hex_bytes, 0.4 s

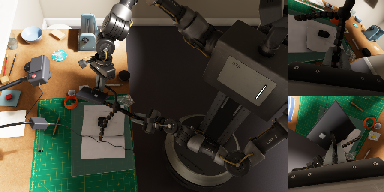R -108 950 664, -11 95 -28, -66 14 74, 9. L 49 1179 651, -83 38 41, 33 -26 91, 20. Camera 1270, 7 83 55, 100 -8 0

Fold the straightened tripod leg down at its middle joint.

800800800800800800FFE7E17EA85F772B518CBFFF
